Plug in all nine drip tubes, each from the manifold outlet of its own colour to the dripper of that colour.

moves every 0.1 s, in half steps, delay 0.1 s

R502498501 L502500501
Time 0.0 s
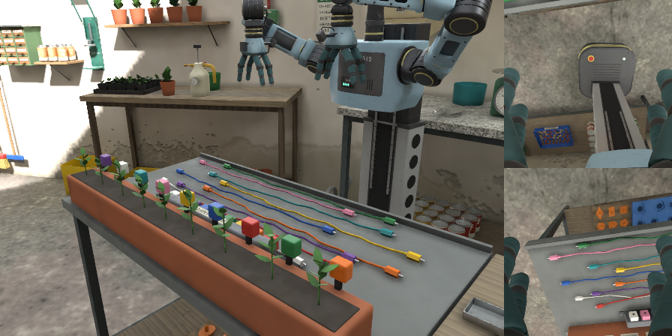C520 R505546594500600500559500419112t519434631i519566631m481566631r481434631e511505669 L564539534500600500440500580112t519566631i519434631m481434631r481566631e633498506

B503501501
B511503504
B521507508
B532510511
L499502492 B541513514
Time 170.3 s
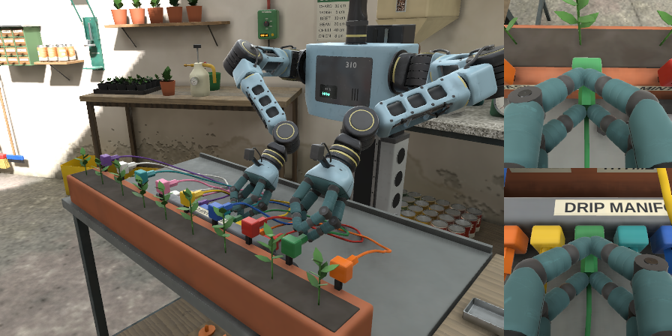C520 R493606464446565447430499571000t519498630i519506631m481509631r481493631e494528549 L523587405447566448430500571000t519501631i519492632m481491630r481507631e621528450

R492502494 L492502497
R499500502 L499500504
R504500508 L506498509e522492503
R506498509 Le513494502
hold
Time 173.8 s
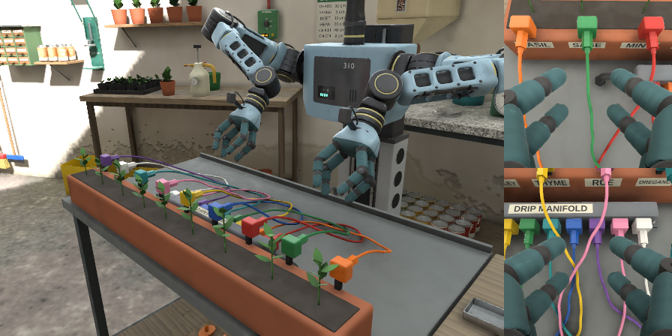C520 R481578501451572451429501571036t519474631i519526631m481526631r481474631e477504589 L540575421451573452430500571036t519527631i519474631m481473631r481526631e644528455

R410478598507502493500e461554646 L525486527506500495500
R410478598506502495500e473570644 L525488527506500495500
R408478597506502495500e487572642 L523488526505500493500
R411480596508500496500e502568633 L524490524505500493500
R411480596508500496500e514570620 L521490522503500495500
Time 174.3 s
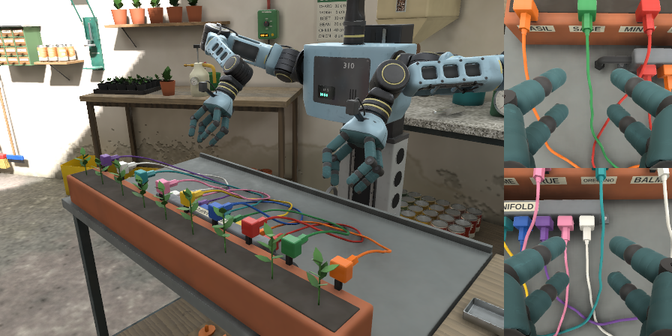C520 R465574519454576454430501571036t519474631i519526631m481526631r481474631e472514614 L545573426453576455430500572036t519527631i519474631m481474631r481526631e647528456

R413480593508502496500 L521490522505500496500
R417480588506502495500 L520490521505500496500
R434484571507502493500 L522490520507500493500
R453490550509500491500 L522490520510500490500
R474494526 L516492516
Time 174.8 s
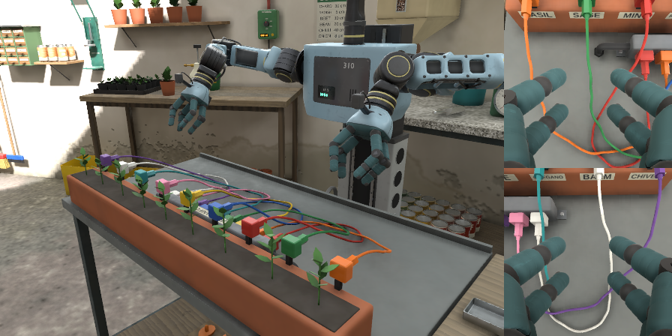C520 R448571538458580458430501571036t519474631i519526631m481526631r481474631e477527637 L550571431457580458430500572036t519527631i519474631m481474631r481526631e650529458

hold
L505498503
hold
hold
hold
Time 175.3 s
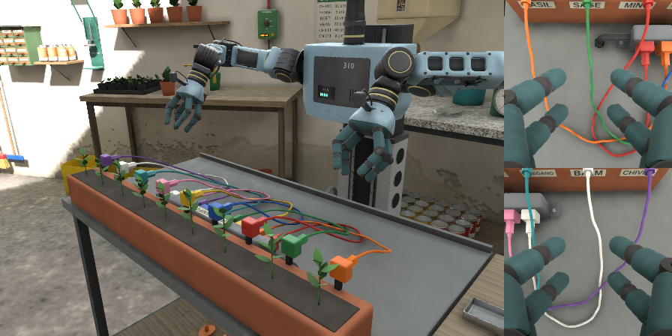C520 R446570539459582459430500571036t519474631i519526631m481526631r481474631e477528638 L551570432459582460430500572036t519527631i519474631m481474631r481526631e650529458

hold
hold
L503498500
hold
hold
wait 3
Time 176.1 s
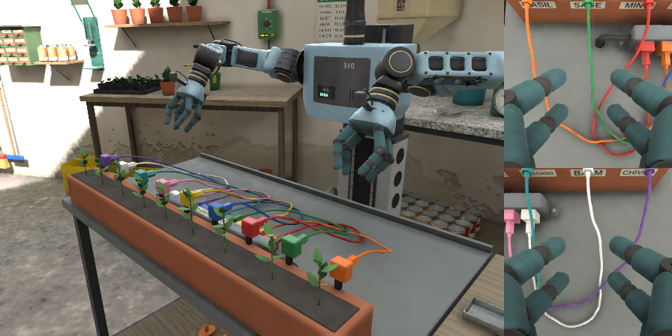C520 R446570539459582459430500571036t519474631i519526631m481526631r481474631e477528638 L551570432459582460430500572036t519527631i519474631m481474631r481526631e651529458

hold
hold
hold
hold
hold
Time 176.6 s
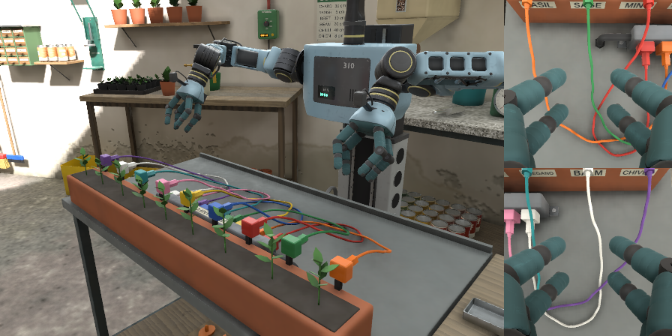C520 R446570539459582459430500571036t519474631i519526631m481526631r481474631e477528638 L551570432459582460430500572036t519527631i519474631m481474631r481526631e651529458

done
